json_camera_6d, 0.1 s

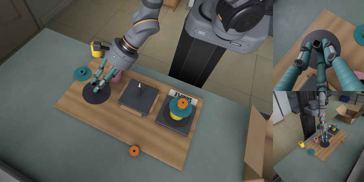R -152 -22 671, -60 61 51, -69 -72 5, 28. Camera 687, 3 -52 -85
{"arm": {"position": [-0.152, -0.022, 0.671], "rotation": [-0.399, 0.322, -0.858, -0.690, -0.722, 0.050], "gripper": 0.028}}

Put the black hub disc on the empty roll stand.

{"arm": {"position": [-0.130, -0.066, 0.658], "rotation": [-0.479, 0.269, -0.835, -0.604, -0.792, 0.092], "gripper": 0.000}}
